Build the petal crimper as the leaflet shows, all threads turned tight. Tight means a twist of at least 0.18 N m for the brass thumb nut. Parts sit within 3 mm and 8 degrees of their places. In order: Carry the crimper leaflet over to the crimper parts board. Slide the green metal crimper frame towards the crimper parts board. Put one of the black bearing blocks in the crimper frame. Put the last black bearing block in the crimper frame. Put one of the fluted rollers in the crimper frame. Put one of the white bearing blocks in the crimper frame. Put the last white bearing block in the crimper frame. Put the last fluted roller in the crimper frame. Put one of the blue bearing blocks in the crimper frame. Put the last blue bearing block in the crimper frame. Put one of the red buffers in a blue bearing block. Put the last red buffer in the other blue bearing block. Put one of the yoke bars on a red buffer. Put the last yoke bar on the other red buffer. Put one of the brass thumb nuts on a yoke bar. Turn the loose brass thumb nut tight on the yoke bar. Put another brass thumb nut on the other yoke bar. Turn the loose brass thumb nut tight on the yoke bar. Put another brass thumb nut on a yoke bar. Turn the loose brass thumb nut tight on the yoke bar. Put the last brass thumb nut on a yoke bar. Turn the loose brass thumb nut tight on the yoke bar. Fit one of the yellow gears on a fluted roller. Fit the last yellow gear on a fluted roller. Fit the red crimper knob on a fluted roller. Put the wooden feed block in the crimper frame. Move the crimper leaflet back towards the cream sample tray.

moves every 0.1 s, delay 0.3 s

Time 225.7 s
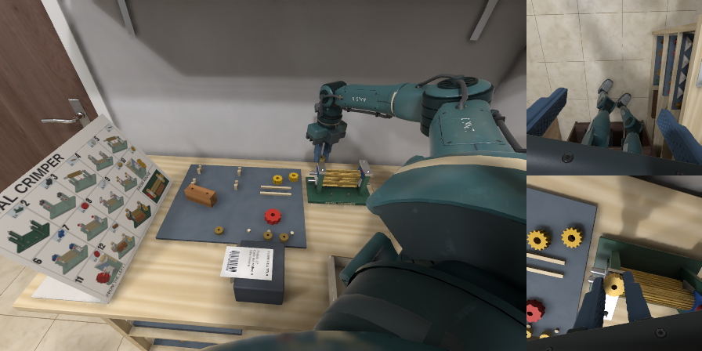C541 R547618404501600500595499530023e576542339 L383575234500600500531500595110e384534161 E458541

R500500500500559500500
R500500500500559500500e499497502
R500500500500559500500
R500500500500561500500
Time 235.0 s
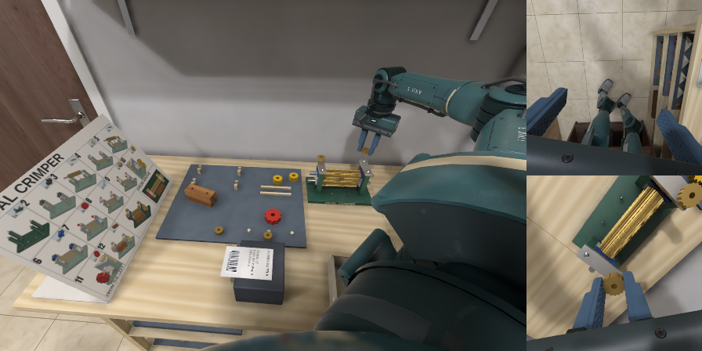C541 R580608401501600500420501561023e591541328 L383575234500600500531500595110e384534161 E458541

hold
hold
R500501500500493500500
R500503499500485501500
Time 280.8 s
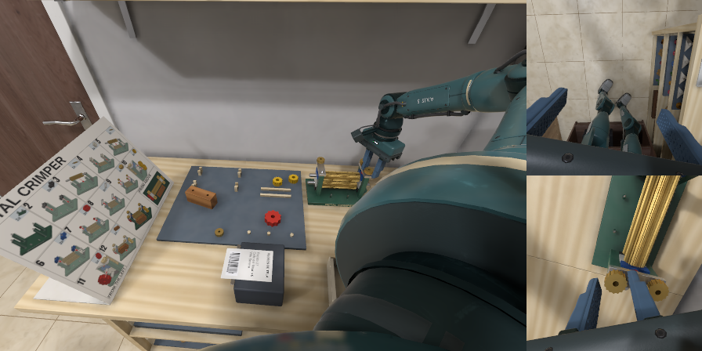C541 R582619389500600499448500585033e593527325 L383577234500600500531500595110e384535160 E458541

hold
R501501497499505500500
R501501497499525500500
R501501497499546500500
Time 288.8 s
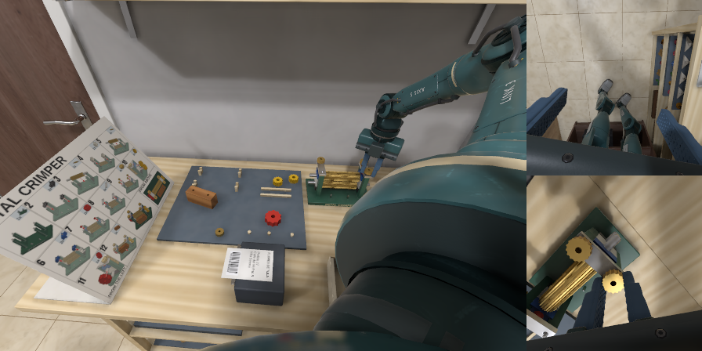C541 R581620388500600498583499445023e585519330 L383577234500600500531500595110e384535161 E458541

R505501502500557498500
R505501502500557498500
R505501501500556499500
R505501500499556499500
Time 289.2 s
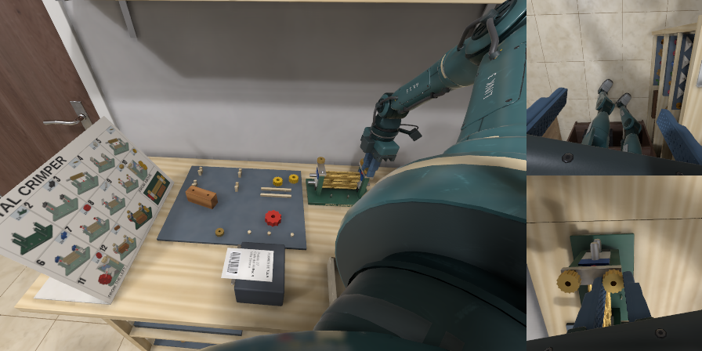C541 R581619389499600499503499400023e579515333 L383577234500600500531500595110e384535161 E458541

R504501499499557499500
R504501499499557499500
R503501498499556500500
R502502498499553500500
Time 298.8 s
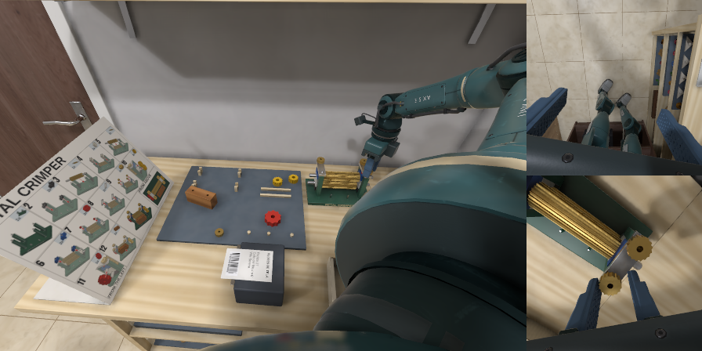C541 R582620389500600499561500579034e591526326 L383577234500600500531500595110e384535160 E458541

R500500500500440500500
R500500500500445500467
R500500500500465500500
hold
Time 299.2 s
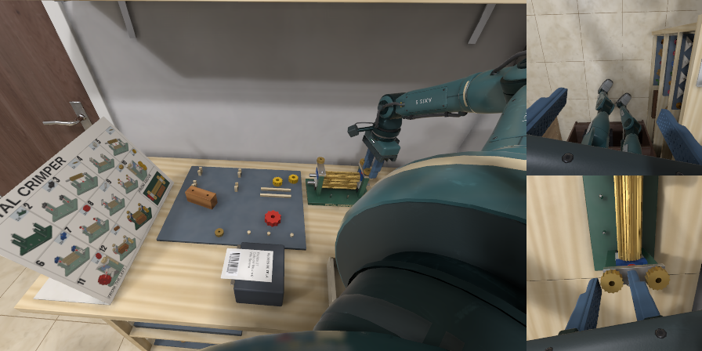C541 R582620389501600499477501597034e593528325 L383577234500600500531500595110e384535160 E458541

hold
R500500499500504500500
R500500499500523500500
R500500499500545500500
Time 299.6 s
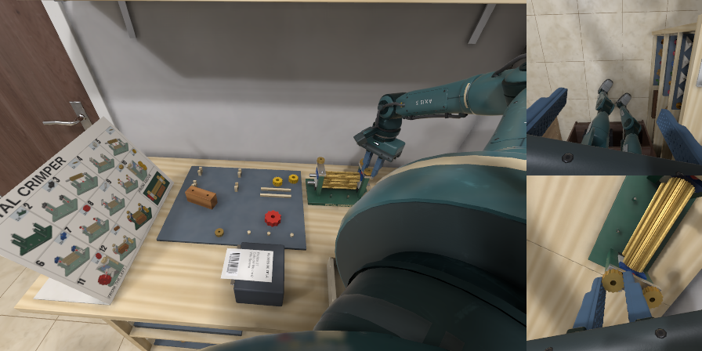C541 R582620390500600500440501580023e593529325 L383577234500600500531500595110e384535160 E458541

R500500499500555500500
R500500500500556500500
R500500501500557500500
R500500502500557500500e495496504
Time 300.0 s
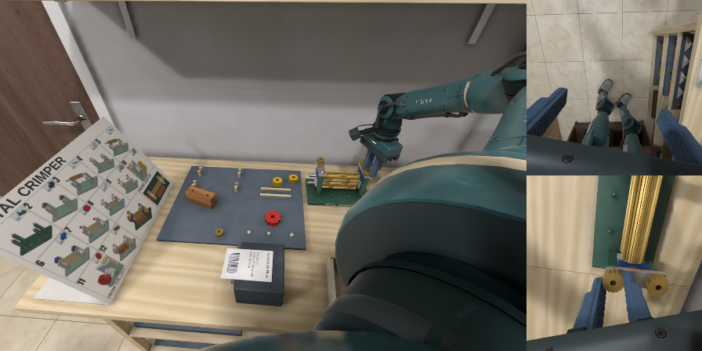C541 R582620389501600500479501598023e593528325 L383577234500600500531500595110e384536161 E458541

R500500503500557500500
R500500504500557500500
R500500505501557500500
R501500506501557500500
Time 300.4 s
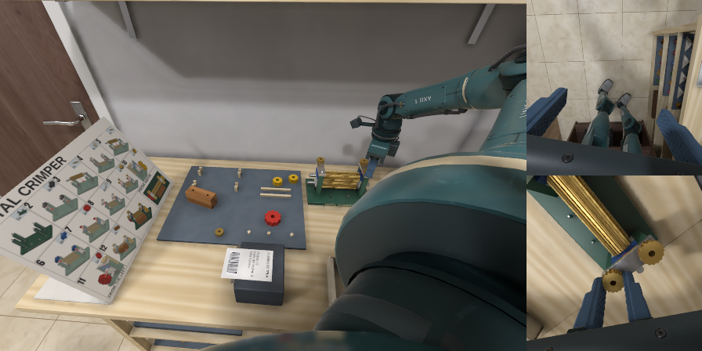C541 R582620389501600499559501581023e592526326 L383577234500600500531500595110e384535161 E458541

R502500506502557499500
R502500507502557499500
R503500507502556499500
R504500507501557498500e487490507
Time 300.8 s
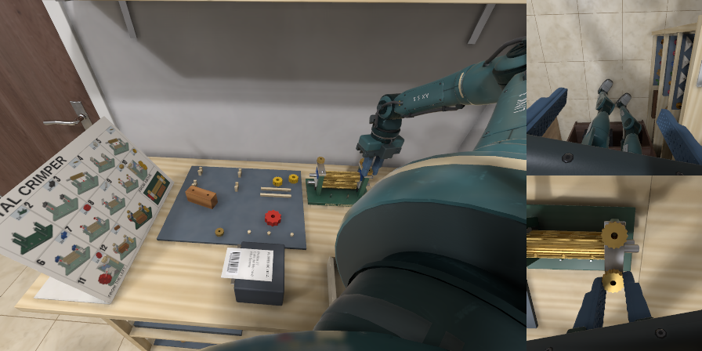C541 R582620388500600498598500520023e590524328 L383577234500600500531500595110e384535161 E458541

R505500507501557498500
R505500506501557498500
R506500506501556498500
R506500505501556498500
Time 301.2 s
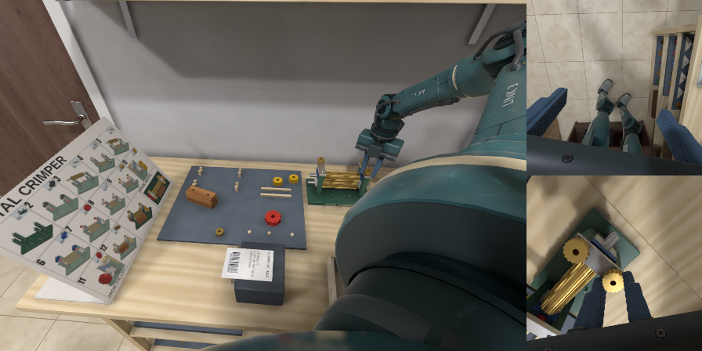C541 R581620388499600498573499432023e586520330 L383577234500600500531500595110e384535161 E458541

R506500504500557498500
R506500503500557498500
R506500502500557498500
R506501502499556498500
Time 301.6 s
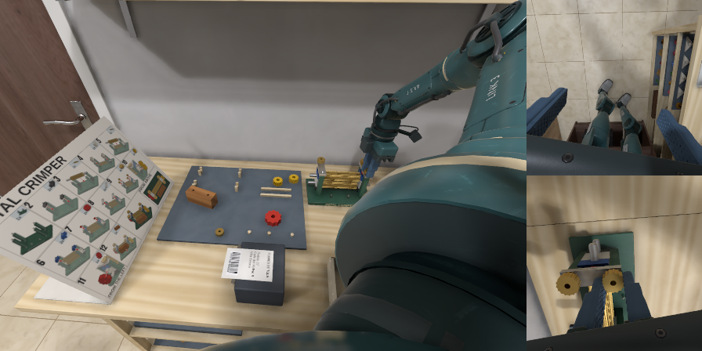C541 R581620389499600499509499400023e581517332 L384577234500600500531500595110e384535161 E458541

R505501501499556498500
R505501500499556499500
R504501499499557499500
R503501499499553499500
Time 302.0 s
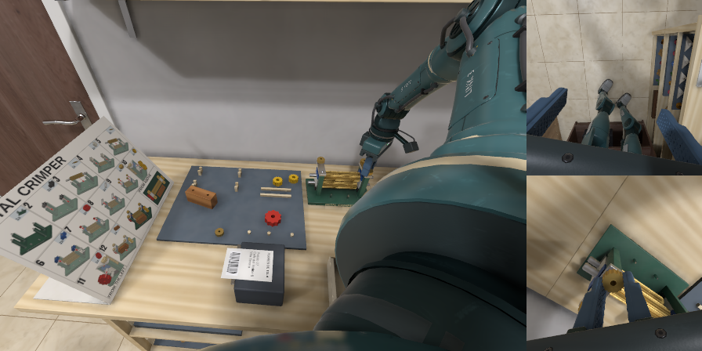C541 R581620389499600500431499427023e574514335 L383577234500600500531500595110e384535161 E458541

R502501499499533500500
R501501499499512500500e491501504
hold
hold
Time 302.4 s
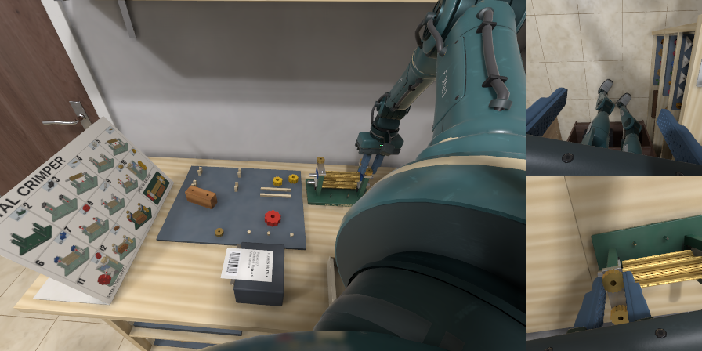C541 R582620390500600500400500507023e566513338 L383577234500600500531500595110e384535161 E458541

R500501499499490500511
R500501499499479500500
R501501499499464499500
R501499500500451500500
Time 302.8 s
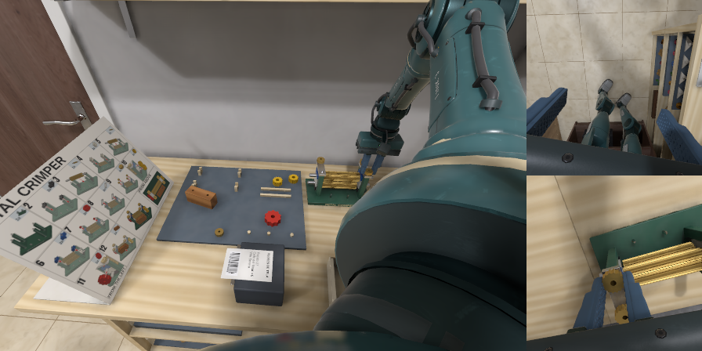C541 R582620390501600500401501512023e563513339 L383577234500600500531500595110e384535161 E458541

R500499500500445500500
R500500500500445500500
R500500500500445500500
R500499501500445500500
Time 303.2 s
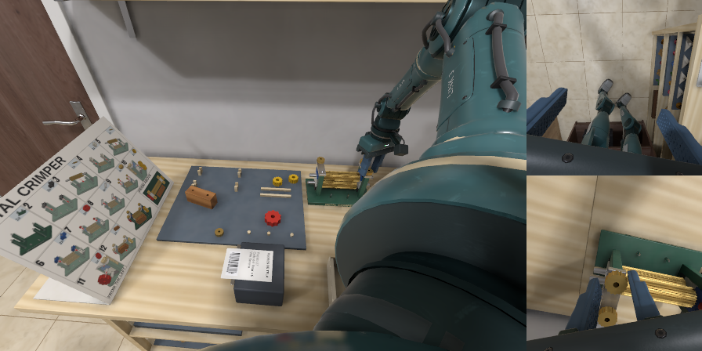C541 R582620389501600499407500462034e568513337 L383577234500600500531500595110e384535160 E458541

R501500500500445500500
R501500500501445500500
R500500500500445500500
R500500500500445499500
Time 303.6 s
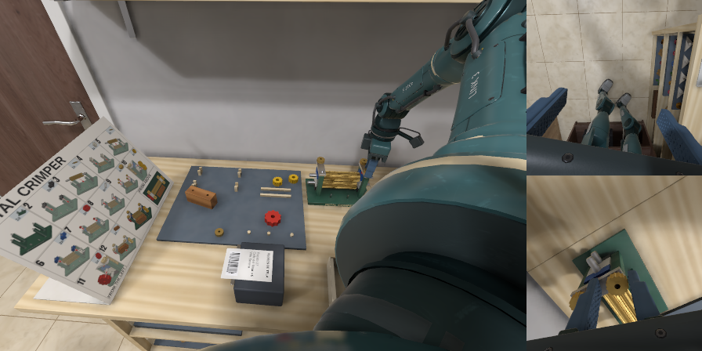C541 R582620389500600499465499406034e575515334 L383577234500600500531500595110e384535160 E458541

R501500500500445500500
R501500499500445500500
R500500500500445500500
R500500500500445500500
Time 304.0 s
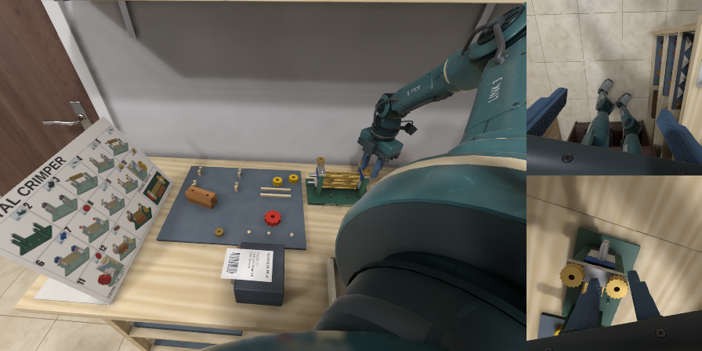C541 R582620390501600499545499411034e582518332 L383577234500600500531500595110e384535160 E458541

R500500500500445500500
R500500500500445500500
R500500500500444500500
R501500500500444500500
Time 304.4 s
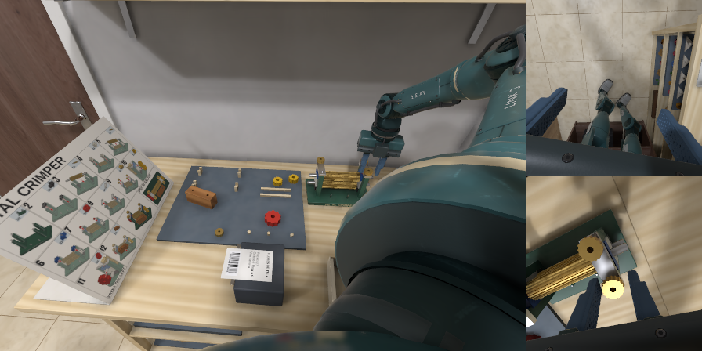C541 R582620390501600499598499482034e587522329 L383577234500600500531500595110e384535160 E458541

R501500500500445500500
R501501499500445500500
R501501499500445500500
R500500500500449500467
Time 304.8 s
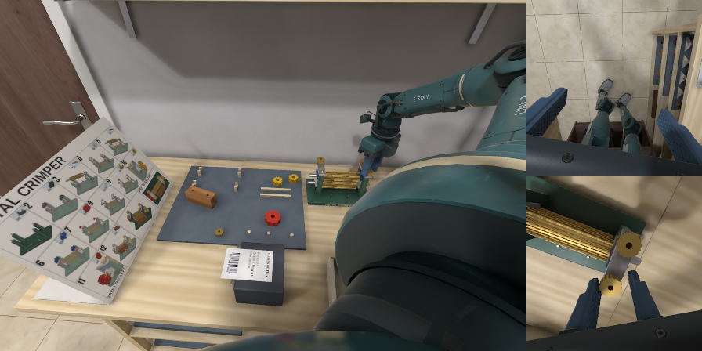C541 R582620390501600499580500561034e590525327 L383577234500600500531500595110e384535160 E458541

R500500500500467500500
hold
hold
R501499503501504500500
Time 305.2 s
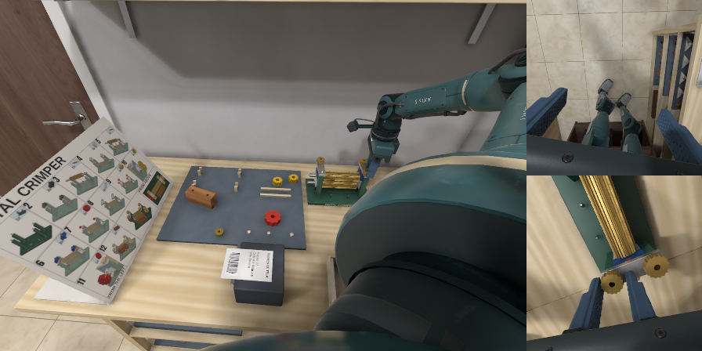C541 R582620389501600499522501597028e592527326 L383577234500600500531500595110e384535161 E458541

R501500503501525500500
R501500503500548500500
R501500503501559500500
R501499504501561499500
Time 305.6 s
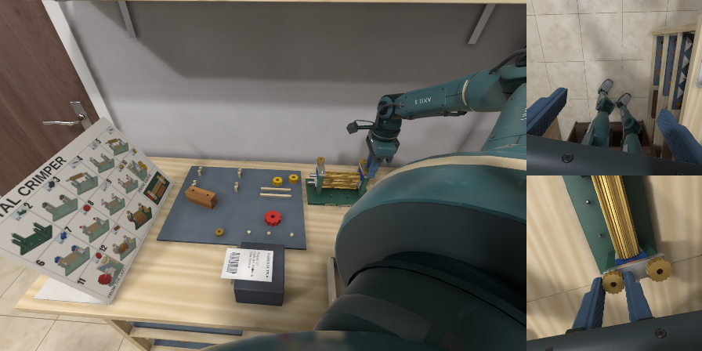C541 R582620389501600499517501599024e592527326 L383577234500600500531500595110e384535161 E458541

R501499505501561499500e493492504
R502500505501561499500e491491505
R502500506501561499500
R503500506501561499500
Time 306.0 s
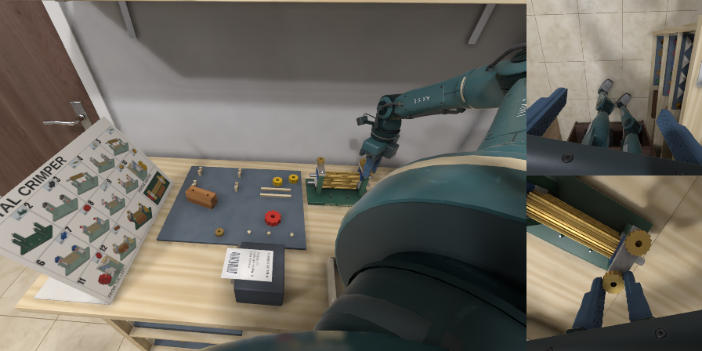C541 R582620389500600498578501562024e591526327 L383577234500600500531500595110e384535161 E458541

R503500506502561499500
R504500506502561498500
R504500506501562498500
R505500506501561498500
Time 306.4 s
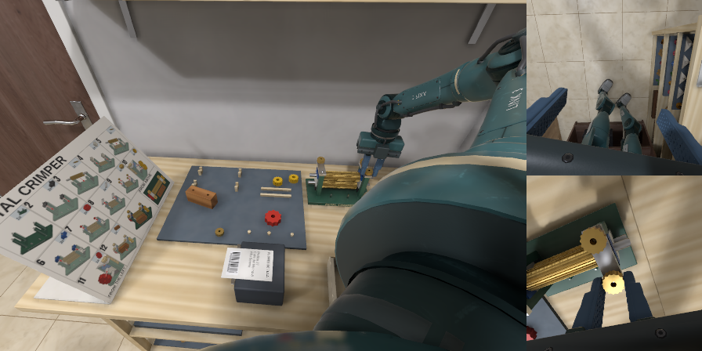C541 R581620388499600497595500469024e588522329 L383577234500600500531500595110e384535161 E458541

R505500505501561498500
R505500505501561498500
R505500504500561498500
R505500504500561498500
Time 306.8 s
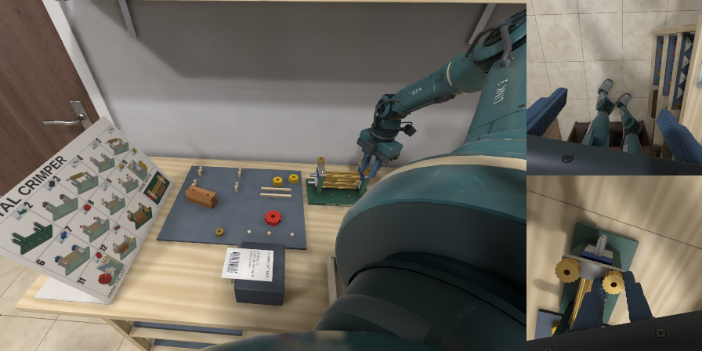C541 R581620389499600498535499406024e583519331 L383577234500600500531500595110e384535161 E458541

R505500503500561498500
R503500503500557499500
R501500504501536499500
R501500504501515499500
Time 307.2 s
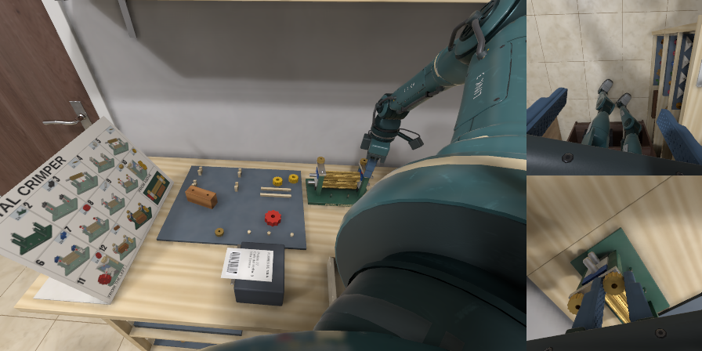C541 R582620389500600498450499414024e577515334 L383577234500600500531500595110e384535161 E458541

hold
hold
R501500504501493500510
R501500504501481500500
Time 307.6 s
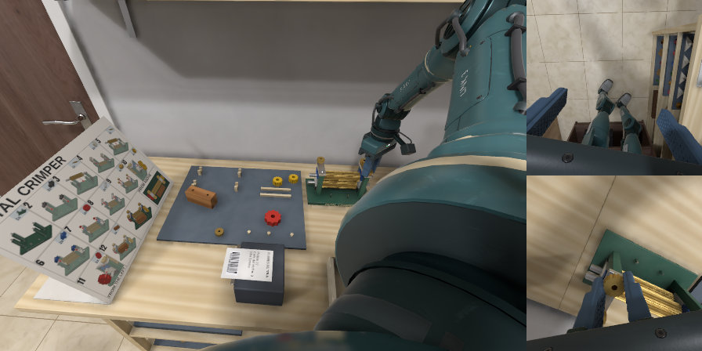C541 R582620389500600499419499441023e572514336 L383577234500600500531500595110e384535161 E458541

R502500503501464499500
R501500500500451499500
R500499499500445500500
R500500500500443500500
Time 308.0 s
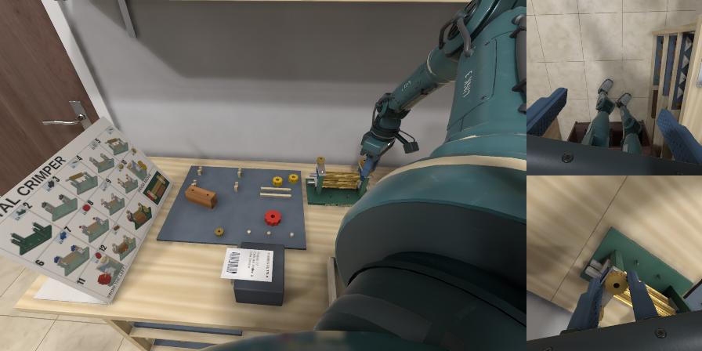C541 R582620389500600499433499426033e573514335 L383577234500600500531500595110e384535160 E458541

R500501500500443500500
R500500500500443500500
R500499499500444500500
R500500499500444500500
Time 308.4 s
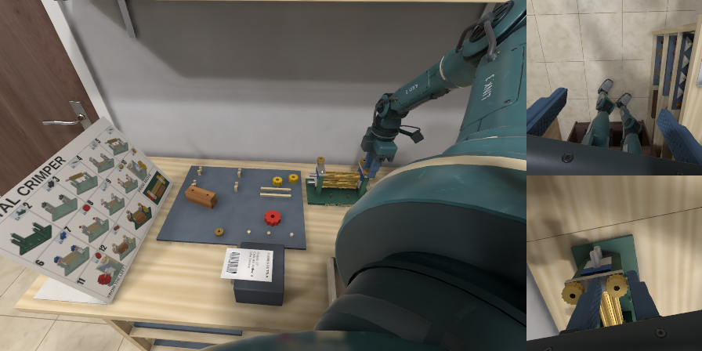C541 R582620389501600499508499400033e579516333 L383577234500600500531500595110e384535161 E458541

R501501499500443500500
R500500500500443500500
R500500500500444500500
R500500500500443500500
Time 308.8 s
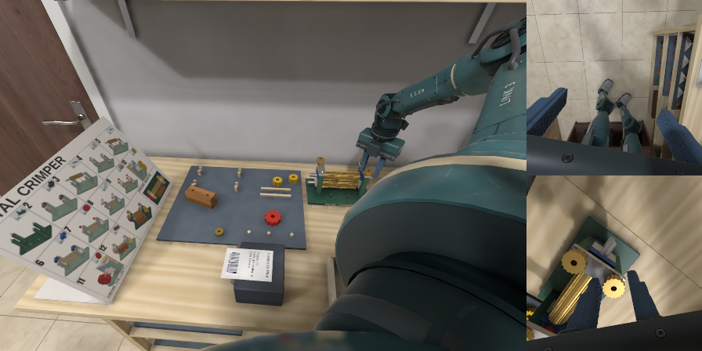C541 R582620389501600499580499440033e585520330 L383577234500600500531500595110e384535161 E458541

R500500499500443500500
R500500499500447500467
R500500499500467500500
R500500500500488500500
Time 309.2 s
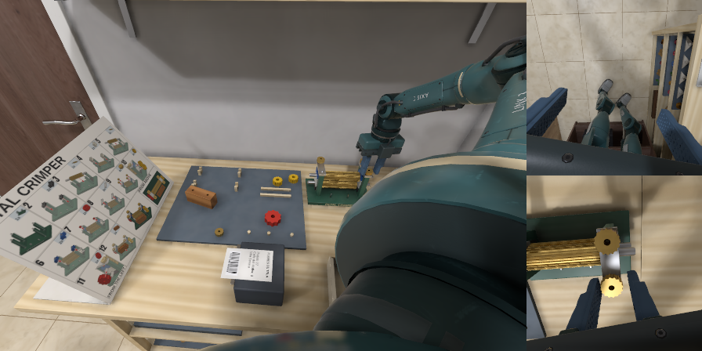C541 R582620389501600499600499510033e589524327 L383577234500600500531500595110e384535161 E458541

hold
R502500501500505500500
R502500501500525500500
R502500501500547500500
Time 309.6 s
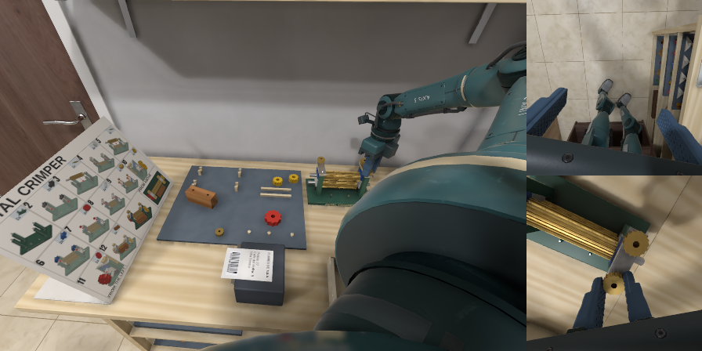C541 R582620389501600499582500558023e591525326 L383577234500600500531500595110e384535161 E458541

R502500502501559500500e492491505
R502500502501558499500
R503500502500538499500
hold
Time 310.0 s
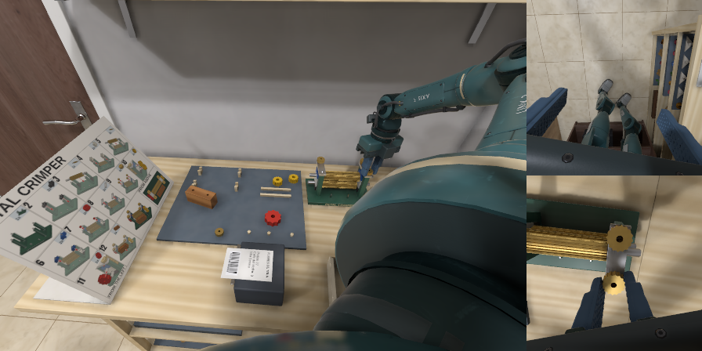C541 R581620389500600499598500518025e590524327 L383577234500600500531500595110e384535161 E458541

hold
hold
R503500500500519499500
R503500500500535499500
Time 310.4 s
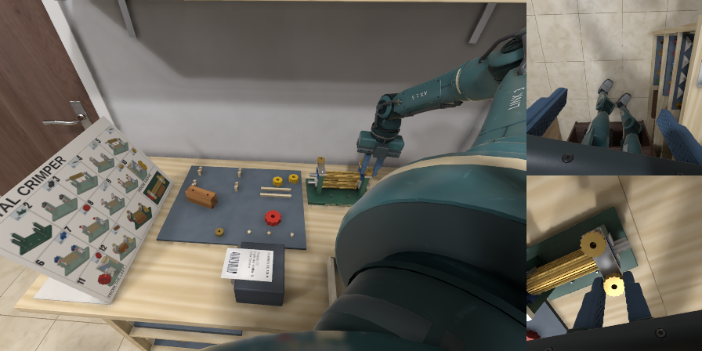C541 R582620389500600499597500476023e588522328 L383577234500600500531500595110e384535161 E458541

R502500501500542499500
R502501500500540499500
R502500500500526500500
R502500499500511500500
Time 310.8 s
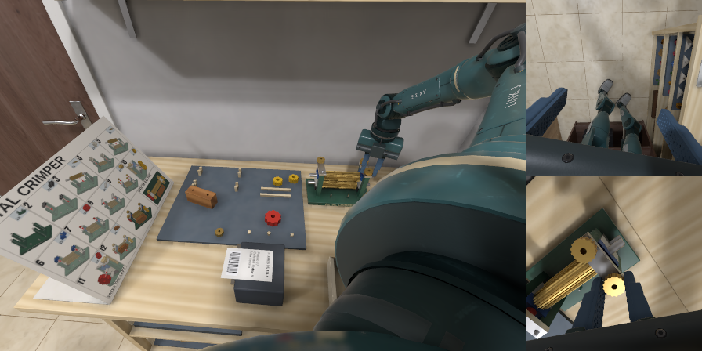C541 R582620389500600499586499448025e587521329 L383577234500600500531500595110e384535160 E458541

hold
hold
R501500499500501499510
hold
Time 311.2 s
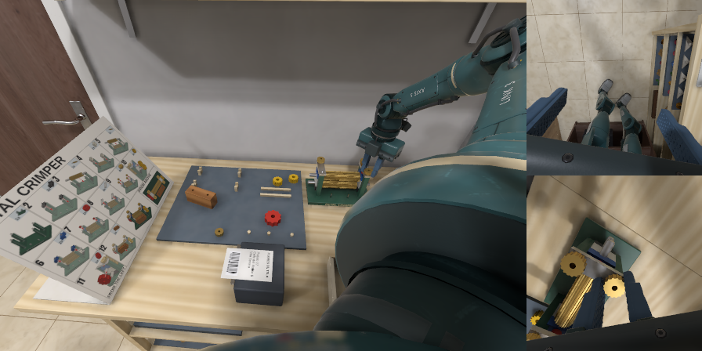C541 R582620389500600499566499425024e585519330 L383577234500600500531500595110e384535160 E458541

hold
hold
hold
hold
hold
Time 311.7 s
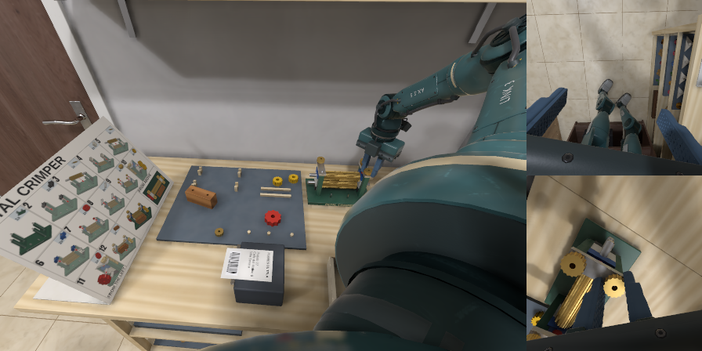C541 R582620389501600500566499425026e585519330 L383577234500600500531500595110e384535160 E458541

hold
R499488500
R497477500
R498481500e503491495
Re510504494
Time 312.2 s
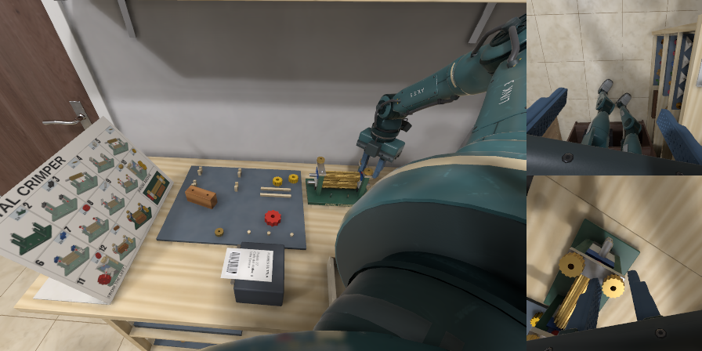C541 R582620389501600499566499424034e585519330 L383577234500600500531500595110e384535161 E458541

Re513511494
Re513512493
R500500499e513513493
Re512514494
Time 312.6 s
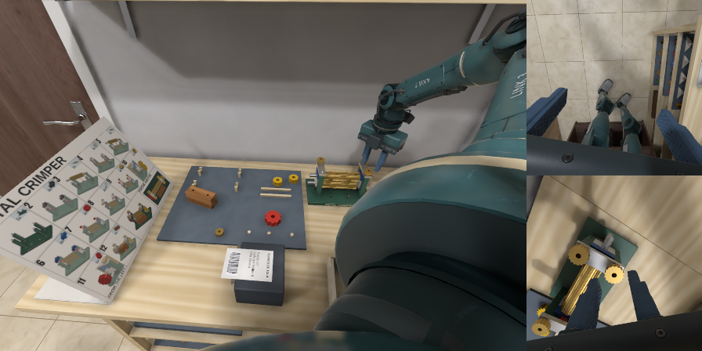C541 R582614389501600499566499424034e586516328 L383577234500600500531500595110e384535161 E458541

Re510512494
R501500500e508511496
Re507510496
Re507512496
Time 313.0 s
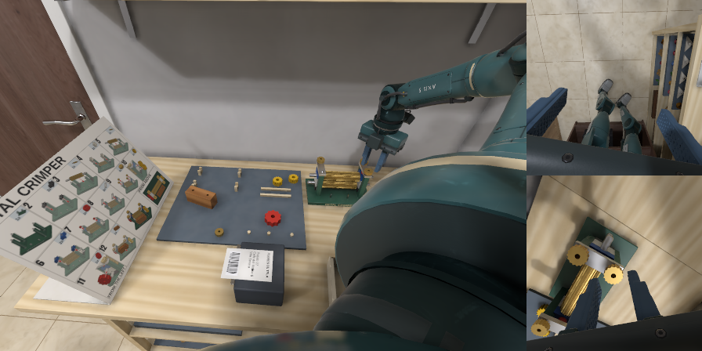C541 R581614389501600500566499425034e592521325 L383577234500600500531500595110e384535161 E458541

R499500499500500500508
R486499495499493500500e504506497
R469498490500483500500e502500498
R457501486500476500500e500501500
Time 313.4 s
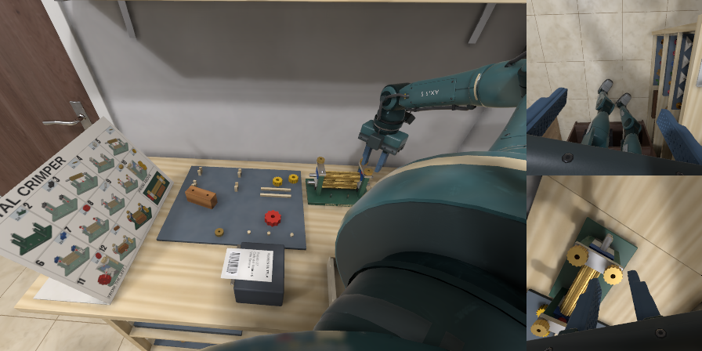C541 R581614389501600500566499425034e595526323 L383577234500600500531500595110e384535161 E458541

R455505484500473500500
R451510483500471500500
R448512483500470500500
R446513482500470501500
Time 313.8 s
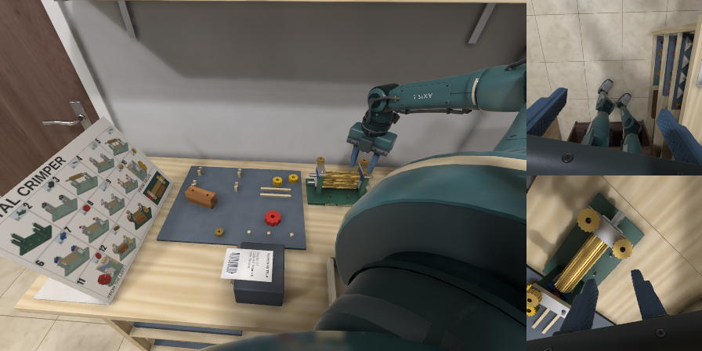C541 R570614385501600500580499440042e596527322 L383577234500600500531500595110e384535161 E458541

R445513481500470501500
R444513481500470500500
R445512481500470500500
R445512482499470500500
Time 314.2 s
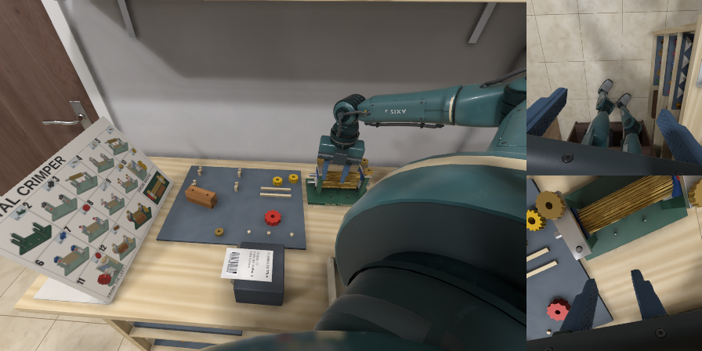C541 R548618377501600500598499481042e594536325 L383577234500600500531500595110e384535161 E458541

R445513481499469500500e470543511
R445513481500469501500
R445512481500470501500
R445513481500470500500
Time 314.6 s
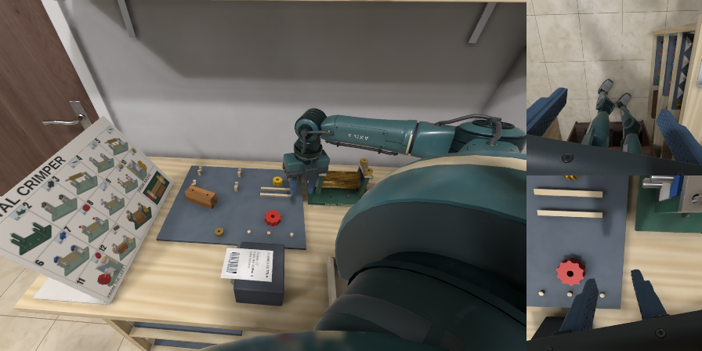C541 R527622370500600500598499521042e586558329 L383577234500600500531500595110e384535161 E458541

R445513481500469500500
R445512481500469500500
R445512481500470500500
R449512482500471501500
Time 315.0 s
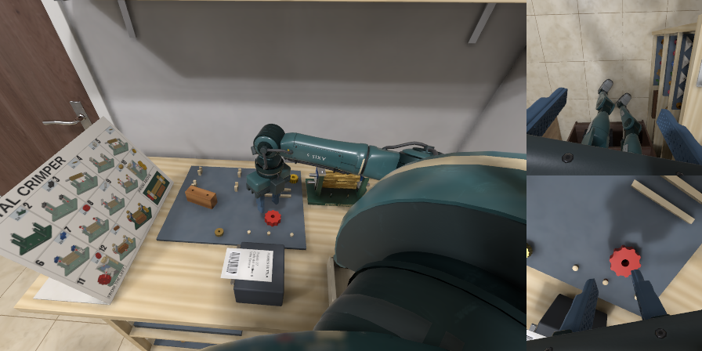C541 R500629361500600500575500567042e570573334 L383577234500600500531500595110e384535161 E458541

R455512485500473501500
R469513490500482501500
R483515494500492500500
R494511498
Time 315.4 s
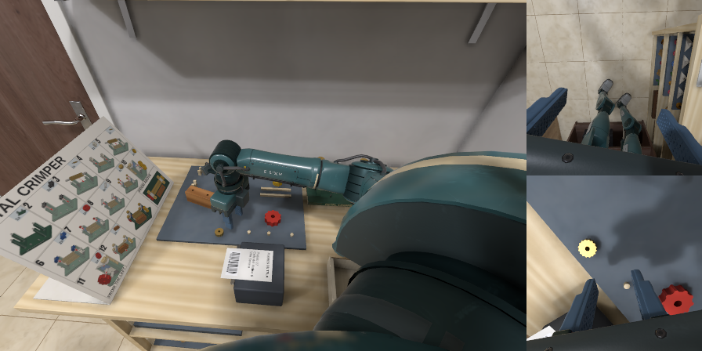C541 R477634353500600500537500593042e550581336 L383577234500600500531500595110e384535161 E458541

R498505499
hold
hold
R501505503
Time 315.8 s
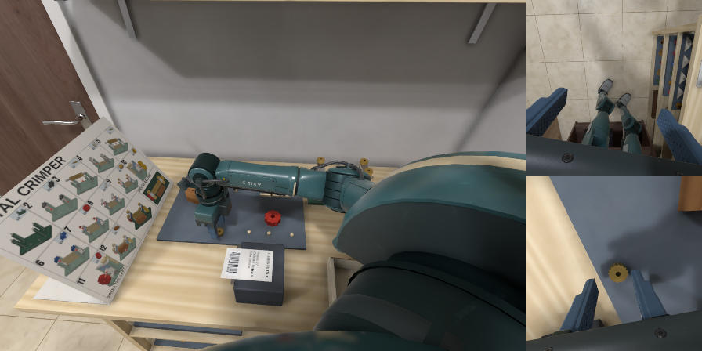C541 R468639350500600500521500598042e541583335 L383577234500600500531500595110e384535161 E458541

R501511505500500501500
R501514504
R500513502
R500508500
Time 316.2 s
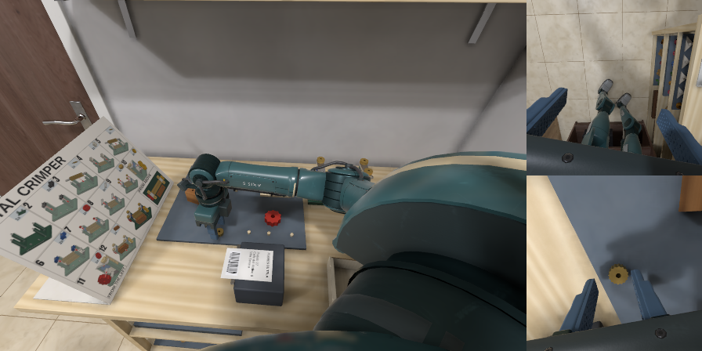C541 R468640350500600500521500598042e541583335 L383577234500600500531500595110e384535161 E458541

hold
hold
R500499500500500500460
R500499500500500500460
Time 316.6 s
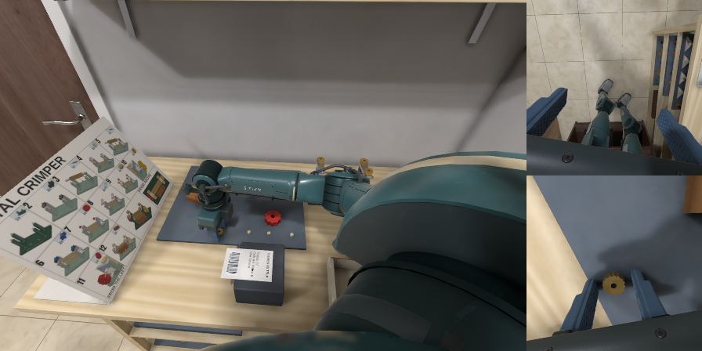C541 R468645351499600500521500598042e541585334 L383577234500600500531500595110e384535161 E458541

R500500500500500500460
hold
hold
hold
